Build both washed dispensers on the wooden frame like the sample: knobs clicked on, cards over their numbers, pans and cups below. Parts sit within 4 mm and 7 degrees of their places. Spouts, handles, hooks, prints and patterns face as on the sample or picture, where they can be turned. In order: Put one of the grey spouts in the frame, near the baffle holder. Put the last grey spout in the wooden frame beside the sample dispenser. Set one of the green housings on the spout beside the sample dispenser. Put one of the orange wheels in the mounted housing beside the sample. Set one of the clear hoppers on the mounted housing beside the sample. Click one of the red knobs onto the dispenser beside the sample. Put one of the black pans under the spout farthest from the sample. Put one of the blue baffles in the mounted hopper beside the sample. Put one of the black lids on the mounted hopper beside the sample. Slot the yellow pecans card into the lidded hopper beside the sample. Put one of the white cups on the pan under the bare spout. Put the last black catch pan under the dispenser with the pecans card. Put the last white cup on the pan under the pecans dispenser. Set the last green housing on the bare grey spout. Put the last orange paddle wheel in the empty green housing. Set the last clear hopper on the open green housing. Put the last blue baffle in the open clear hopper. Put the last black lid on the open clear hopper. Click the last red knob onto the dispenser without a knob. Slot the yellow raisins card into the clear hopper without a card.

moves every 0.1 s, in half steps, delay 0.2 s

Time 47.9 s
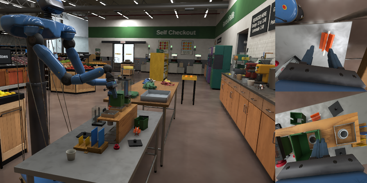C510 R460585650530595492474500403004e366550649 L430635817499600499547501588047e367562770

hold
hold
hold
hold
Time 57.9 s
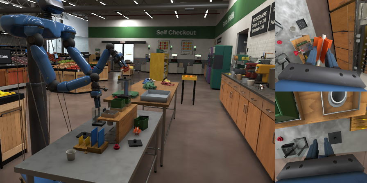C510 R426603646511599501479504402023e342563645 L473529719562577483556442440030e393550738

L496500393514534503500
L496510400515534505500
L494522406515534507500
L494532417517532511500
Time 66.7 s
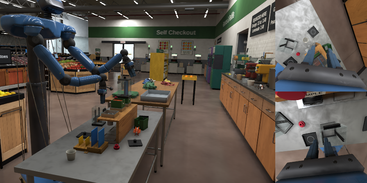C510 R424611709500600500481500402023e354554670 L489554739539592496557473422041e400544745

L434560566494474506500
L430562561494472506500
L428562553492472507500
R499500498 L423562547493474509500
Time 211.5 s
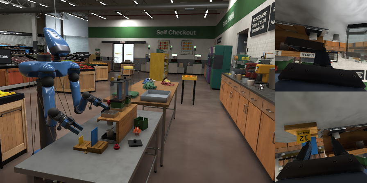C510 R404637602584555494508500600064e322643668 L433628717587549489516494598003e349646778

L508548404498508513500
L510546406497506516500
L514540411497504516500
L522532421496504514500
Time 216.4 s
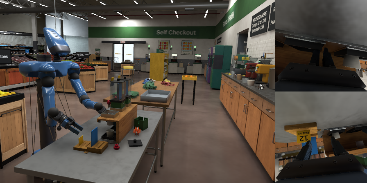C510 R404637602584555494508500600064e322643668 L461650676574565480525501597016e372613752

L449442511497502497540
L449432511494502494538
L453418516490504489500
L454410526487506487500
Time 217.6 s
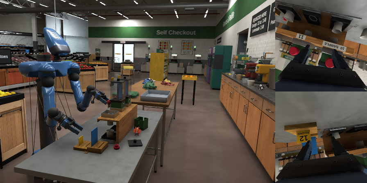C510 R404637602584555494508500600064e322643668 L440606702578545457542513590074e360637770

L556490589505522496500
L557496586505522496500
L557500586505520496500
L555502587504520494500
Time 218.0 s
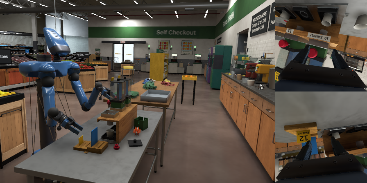C510 R404637602584555494508500600064e322643668 L453603724571544445558508581074e370639785

L553502588504520494500
L549504589502518495500
L547504589501518496500
L544504593501518496500
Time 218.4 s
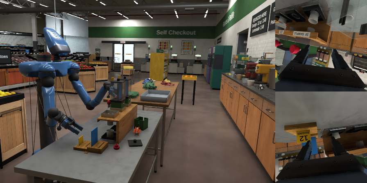C510 R404637602584555494508500600064e322643668 L463603741565543437568504573074e376639795

L543504595500518494500
L541504594499518492500
L537506595497518492500
L536510593497518492500
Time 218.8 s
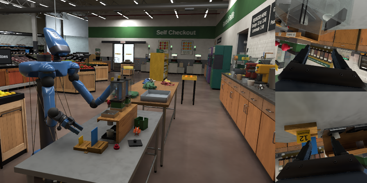C510 R404637602584555494508500600064e322643668 L474605764556540427579500561074e383636811

L537518584499518492500
L537528570500520494500
L534540545503522497500
L529552517507524502500
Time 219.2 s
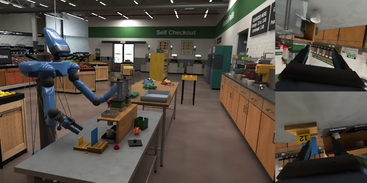C510 R404637602584555494508500600064e322643668 L481608781548536420586497551074e387633820

L523564486512526504500
L517574463515528506500
L506578443515528507500
L496576432516526509500
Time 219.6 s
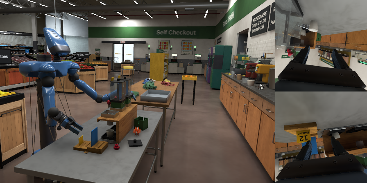C510 R404637602584555494508500600064e322643668 L487620782531542415595495532074e394626824

L490564434514520510500
L489552443511516507500
L491536456508510504500
L493524468505506502500
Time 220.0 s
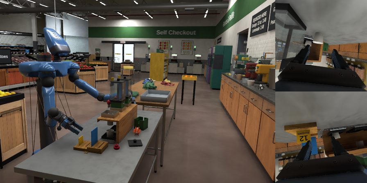C510 R404637602584555494508500600064e322643668 L486637767511552416599500513074e401618816

L497510486
L499502496
hold
hold
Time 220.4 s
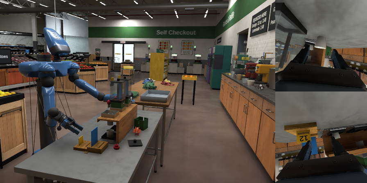C510 R404637602584555494508500600064e322643668 L485640763508554416599501510074e401617814

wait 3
L502504487
L501512472501498497500
L502524457
L506532449500500500500
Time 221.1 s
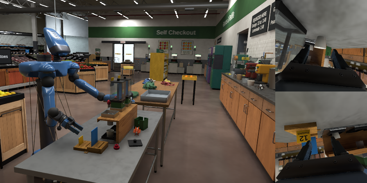C510 R404637602584555494508500600064e322643668 L486642760509555417599500511074e401618812

L505534447
L505530454
L503522465
L503512478
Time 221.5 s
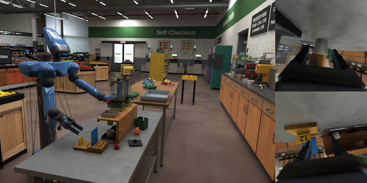C510 R404637602584555494508500600064e322643668 L486648750509555417599500510074e402616808

L501506489
hold
hold
L501498502500500500497
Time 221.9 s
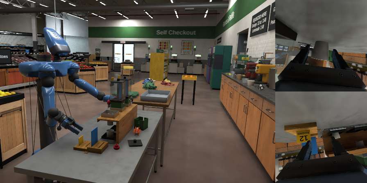C510 R404637602584555494508500600064e322643668 L487651746509555417599500511074e403614805

L501498502500500500496
hold
hold
hold
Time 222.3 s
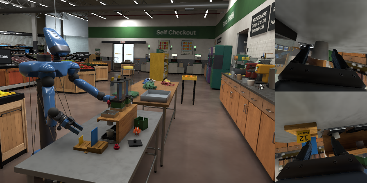C510 R404637602584555494508500600064e322643668 L487651746509555417599500511074e403614805

L500500500500500500497
hold
L500500500500500500497
hold
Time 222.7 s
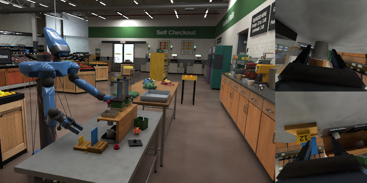C510 R404637602584555494508500600064e322643668 L487651746509555417599500511067e403614805

L498498501500500500497
hold
L500500500500500500497
hold
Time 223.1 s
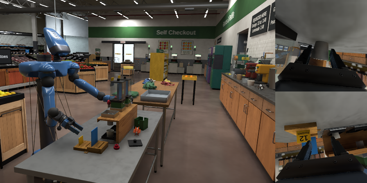C510 R404637602584555494508500600064e322643668 L487651746509555417599500511061e403614805

L500498500500500500497
hold
L498500501500500500497
hold
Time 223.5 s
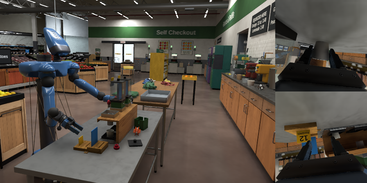C510 R404637602584555494508500600064e322643668 L487651746509555417599500511055e403614805

hold
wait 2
L500484500
L503468501
L508462506502498499500
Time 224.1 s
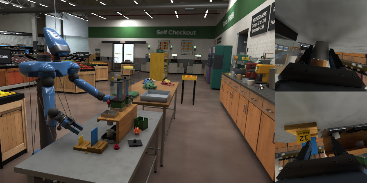C510 R404637602584555494508500600064e322643668 L487650746509555417599500511054e402614805

L517464518502494499500
L530478538504490501500
L540490556507484502500
L542488572507480502500
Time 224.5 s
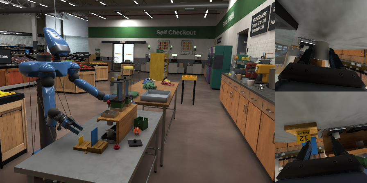C510 R404637602584555494508500600064e322643668 L490643749512556418599500514054e404612807

L537478584504480501500
L523456581500482500500
L506436574496484499500
L486422564491488499500
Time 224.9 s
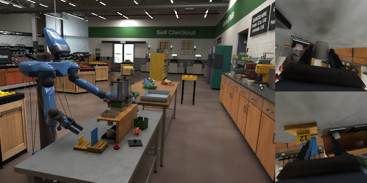C510 R404637602584555494508500600064e322643668 L498640763521559422597500526054e405610812

L468416555491492499500
L452416546493494498500
L439420538495496498500
L427428533495496498500
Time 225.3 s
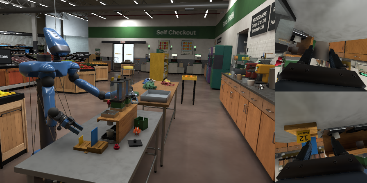C510 R404637602584555494508500600064e322643668 L494622779530555422593501536054e401617821

L419436528
L411444524499498498500
L407452519501496497500
L409464512501496497500
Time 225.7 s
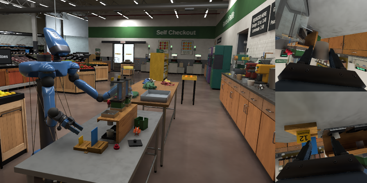C510 R404637602584555494508500600064e322643668 L478607786533552422592500539054e394625824

L417474505502496499500
L439484500500496500500
L461492497499496498500
L480498496
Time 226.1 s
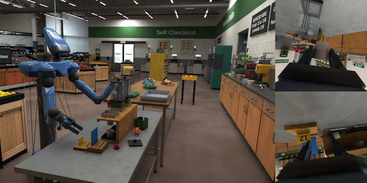C510 R404637602584555494508500600064e322643668 L461600789538553424590498543054e389631825

hold
hold
hold
hold
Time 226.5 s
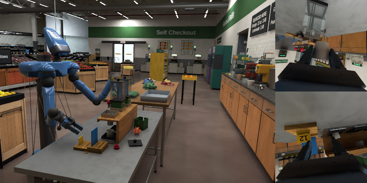C510 R404637602584555494508500600064e322643668 L456599788540552425589497545054e386633825

B500497500
B500492500
B500486500
B500480500
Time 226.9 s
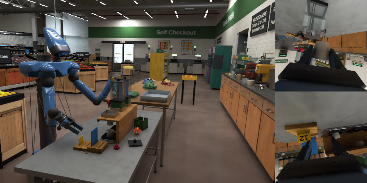C510 R404636601584555494508500600064e322643667 L456599788539552424589497545054e386633825

B500474500
B500469501
B500465501
B500460500
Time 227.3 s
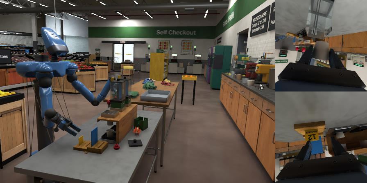C510 R401637592584555494508500600064e320643659 L453599779539552424589497545054e384633817

B500455500
B500451501
B500448501
B500444500
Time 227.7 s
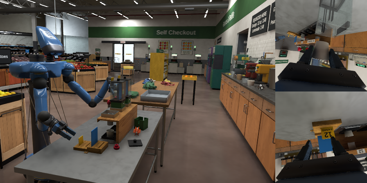C510 R397637574584555494508500600064e316643643 L449599761539552425589497545054e380633800

B501441501
B501438501
B500436501
B500434500
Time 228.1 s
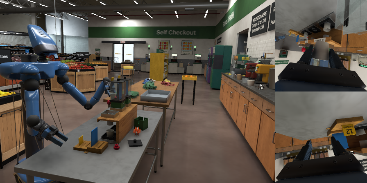C510 R392637550584555494507500600064e311643619 L443599737540552425589497545054e374633777

B500433501
B500432501
B500432501
B500432501
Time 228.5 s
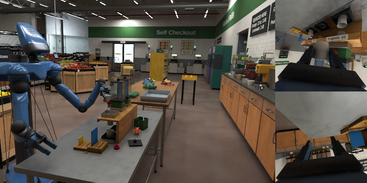C510 R385637522584555494507500600064e304643591 L436599709540552425589497545054e367633749

B500432501
B500433501
B501435501
B501438500
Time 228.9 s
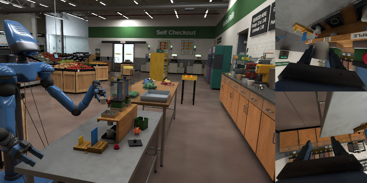C510 R378637493584555495507500600064e297643562 L429599680540552425589497546054e360633720

B500440500
B500443501
B500446501
B500450501
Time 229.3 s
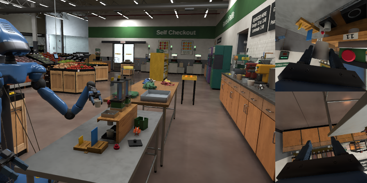C510 R373637466584555495507500600064e291643534 L423599653540553425589497546054e354633693

B500454500
B500458500
B500463500
B500468501
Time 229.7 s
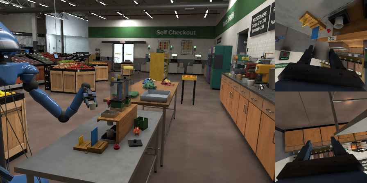C510 R368637445584555495506500600064e286643513 L418599633540553425589497546054e348633671

B500473501
B500478500
B500484500
B500490500
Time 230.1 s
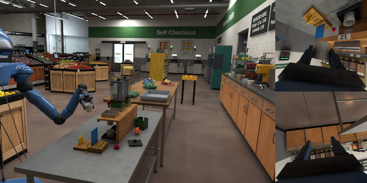C510 R365637431584555495506500600064e283643496 L414599619541553425589497546054e344633655

hold
hold
hold
hold
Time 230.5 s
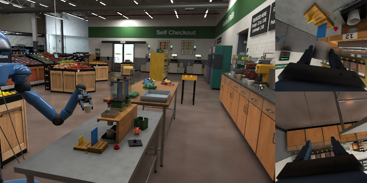C510 R364637429584555495506500600064e282643494 L414599616541553425589497546054e344633652

hold
L504506507500496500500
L511516520497492499500
L518526536497488499500
